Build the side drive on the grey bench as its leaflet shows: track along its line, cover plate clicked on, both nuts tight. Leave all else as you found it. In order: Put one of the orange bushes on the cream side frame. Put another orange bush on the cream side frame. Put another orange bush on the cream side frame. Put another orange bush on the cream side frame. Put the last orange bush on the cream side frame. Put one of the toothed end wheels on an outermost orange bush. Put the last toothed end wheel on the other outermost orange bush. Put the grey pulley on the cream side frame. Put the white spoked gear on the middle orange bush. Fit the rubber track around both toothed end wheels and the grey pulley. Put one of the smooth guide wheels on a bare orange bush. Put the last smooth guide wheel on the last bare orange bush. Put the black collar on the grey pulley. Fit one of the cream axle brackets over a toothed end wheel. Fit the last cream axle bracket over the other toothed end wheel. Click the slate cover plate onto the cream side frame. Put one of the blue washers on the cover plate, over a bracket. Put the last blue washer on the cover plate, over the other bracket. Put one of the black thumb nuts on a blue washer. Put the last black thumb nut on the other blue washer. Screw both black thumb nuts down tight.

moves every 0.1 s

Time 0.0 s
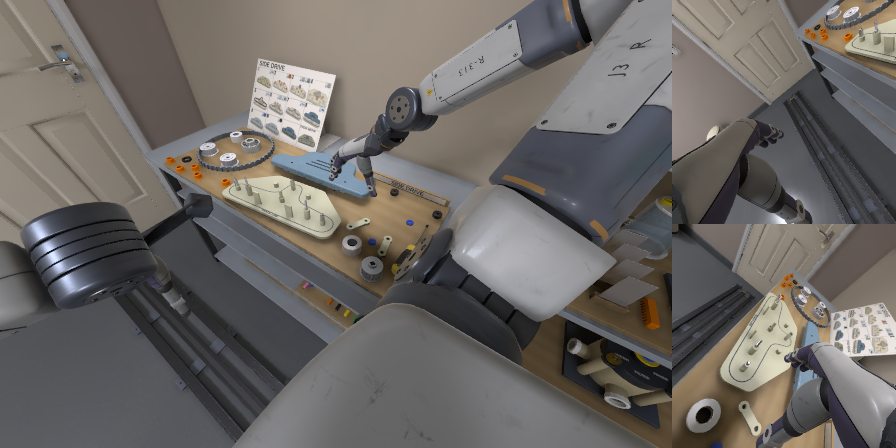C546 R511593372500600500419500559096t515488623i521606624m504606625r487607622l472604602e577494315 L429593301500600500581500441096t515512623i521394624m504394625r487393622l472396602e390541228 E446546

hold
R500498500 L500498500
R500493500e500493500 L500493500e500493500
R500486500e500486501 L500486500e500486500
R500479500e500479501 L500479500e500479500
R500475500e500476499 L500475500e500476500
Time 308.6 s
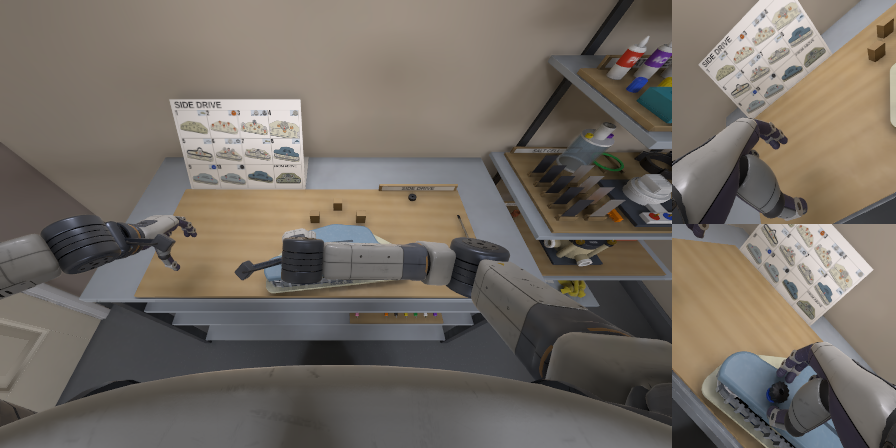C555 R476642321499600500474500597040t515519624i524575626m506574625r490540562l478540556e566607300 L408631324500600500499500400077t515499624i523408626m506407625r490460566l478461560e359553239 E500554

Rr500500502
Rr500500502
R501495500r500500502l501500501
R502486501r500500502l501500501
R508481507500503500500e504491507
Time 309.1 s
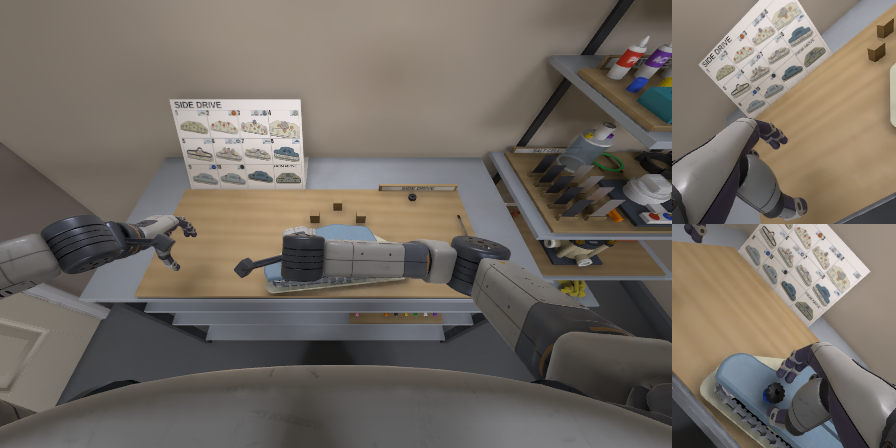C555 R476639322499600500474500597039t515520624i524574626m506574625r490540565l479540559e566607301 L408631324500600500499500400077t515499624i523408626m506407625r490460566l478461560e359553239 E500554

R521482517500508500500l500499501e512490506
R534488527500513500500e522491503
R543494533500516500500
R546498536500517500500
R546500536500518499500
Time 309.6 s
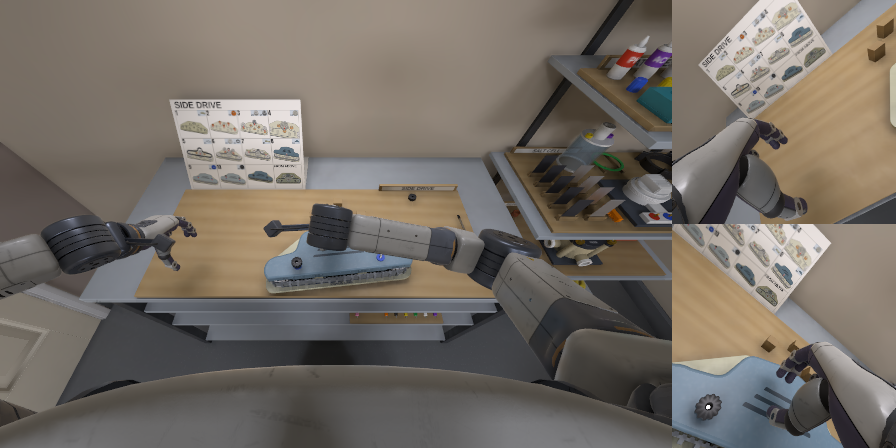C555 R492635334499600500495500600039t515520624i524574626m506574625r490540566l478539559e576603301 L408631324500600500499500400077t515499624i523408626m506407625r490460566l478461560e359553239 E500554

R545500536500517499500
R544500535500517500500e522492497
R545500535500517500500e521491498
R546500536500518499500e518492498
R545500536500517499500e515493498
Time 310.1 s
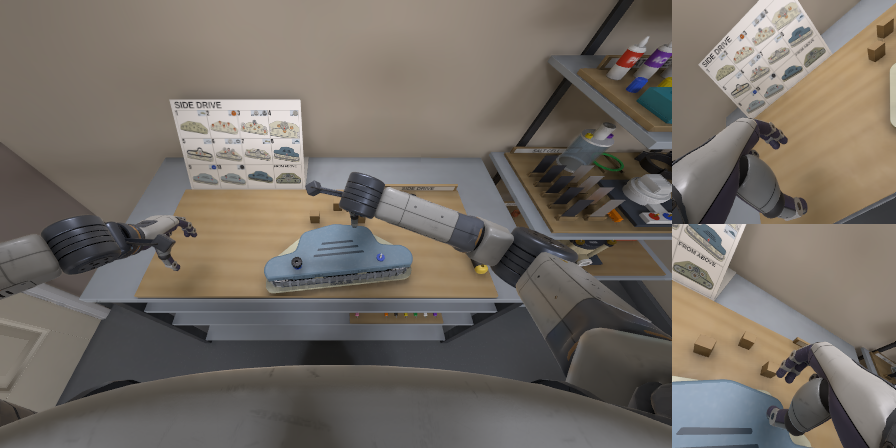C555 R517635354499600499528501596039t515520624i524574626m506574625r490540566l478539559e587600300 L408631324500600500499500400077t515499624i523408626m506407625r490460566l478461560e359553239 E500554

R545500536501517500500e513493499
R544500536501517500500e511493500
R545500536500518500500e508492501
R545499536500518499500e505492503
R545500535500517499500e503492504
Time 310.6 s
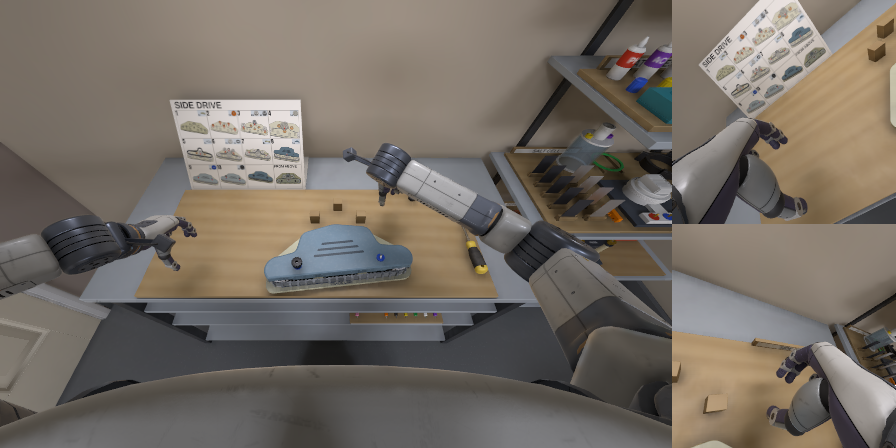C555 R540635372500600500556500583039t515520624i524574626m506574625r490540566l478539559e592596300 L408631324500600500499500400077t515499624i523408626m506407625r490460566l478461560e359553239 E500554

R545500536501517499500e501492505
R545500535501517500500e499490507
R544502535501517500500
R543506534500517500500
R538515531500515499500
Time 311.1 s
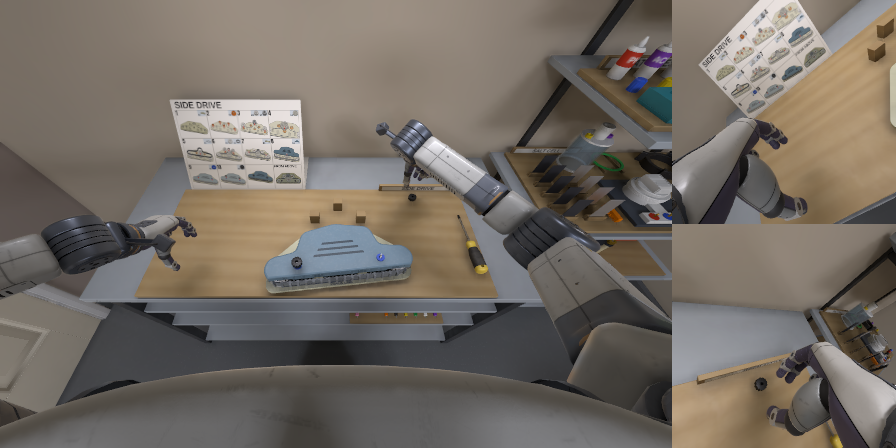C555 R562636389499600500577501563039t515520624i524574626m506574625r490540566l478539559e591592303 L408631324500600500499500400077t515499624i523408626m506407625r490460566l478461560e359553239 E500554

R528528523500511499500
R516536513501506499500
R507532505
R501521501
R500509500500500500500
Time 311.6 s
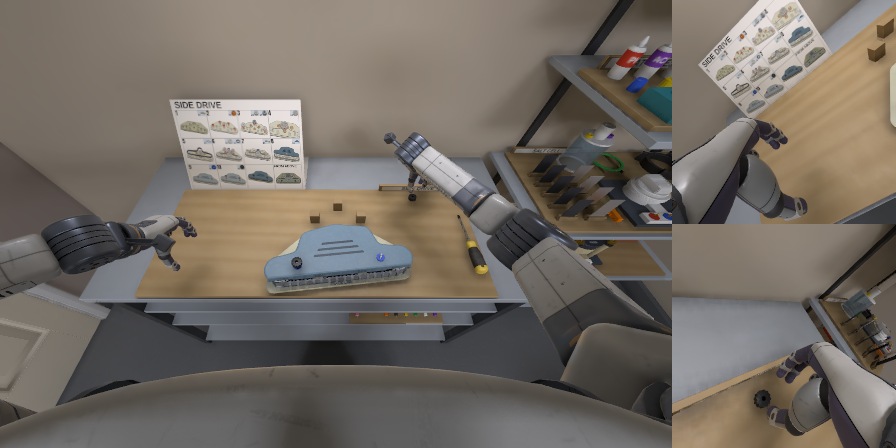C555 R569650394500600500582500557039t515520624i524574626m506574625r490540566l478539559e585594305 L408631324500600500499500400077t515499624i523408626m506407625r490460566l478461560e359553239 E500554

hold
hold
hold
hold
R500508500
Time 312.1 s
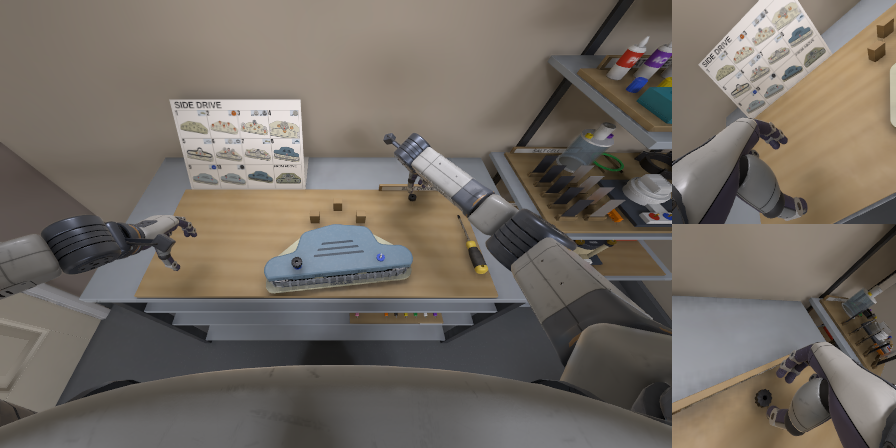C555 R569650394500600500582500557039t515520624i524574626m506574625r490540566l478539559e584594305 L408631324500600500499500400077t515499624i523408626m506407625r490460566l478461560e359553239 E500554

R500517500
R499524499
R499524500
R500521500501500500500
R500516500
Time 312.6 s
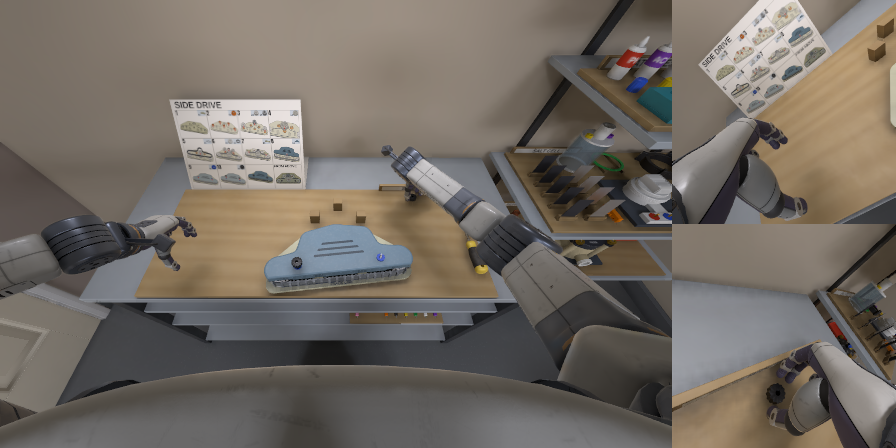C555 R568661394500600500582500557039t515520624i524574626m506574625r490540566l478539559e581597304 L408631324500600500499500400077t515499624i523408626m506407625r490460566l478461560e359553239 E500554

R500510499
hold
hold
hold
hold
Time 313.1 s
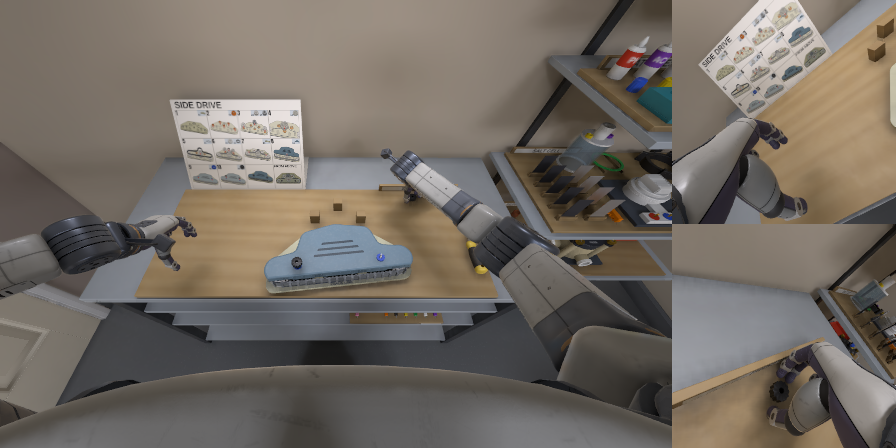C555 R568663394500600500582500557039t515520624i524574626m506574625r490540566l478539559e580598304 L408631324500600500499500400077t515499624i523408626m506407625r490460566l478461560e359553239 E500554

Rt500505500i500493500m500495500
hold
Rt500505500i500493500m500495500
Rt500504500i500493500m500495500
Rt500504500i500493500m500495500
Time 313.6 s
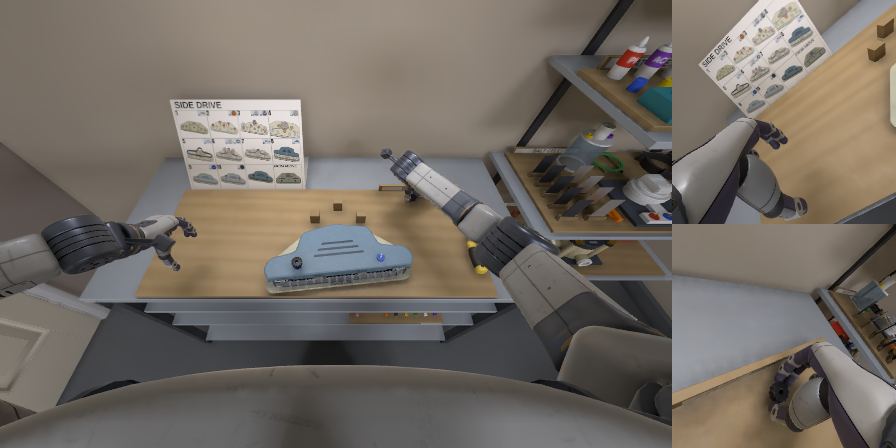C555 R568662394500600500582500557025t515525625i524564626m506567625r490540566l478539559e580598304 L408631324500600500499500400077t515499624i523408626m506407625r490460566l478461560e359553239 E500554

Rt500504500i500493499m500495500
Rt500499500i500499499m500495500
Rm500495500
Rt500503499i499497499m500500499
Rt501511498i499494499m500498499r500500499
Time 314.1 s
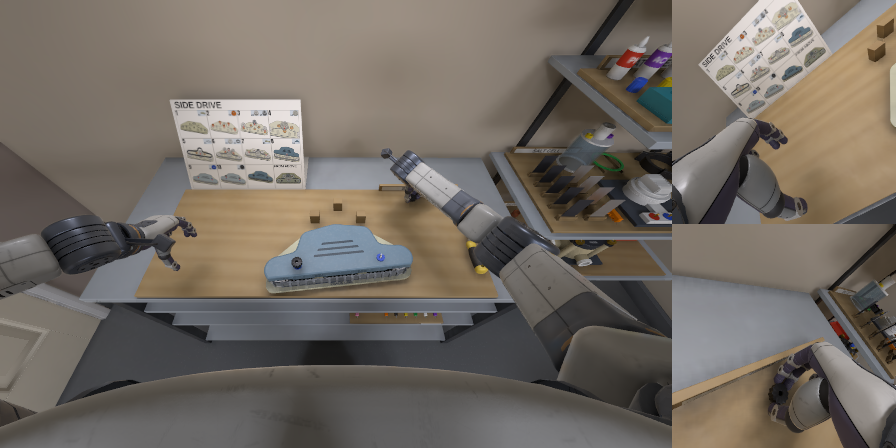C555 R568662394500600500582500557023t515524625i524562626m506563625r490540566l478539559e580598304 L408631324500600500499500400077t515499624i523408626m506407625r490460566l478461560e359553239 E500554

Rt501516496i499492498m500496498r500500497l501500497
Rt501516497m500495498
Ri498491498m500494498r500500497
Rt502514497r500500497l501501497
Ri498491497
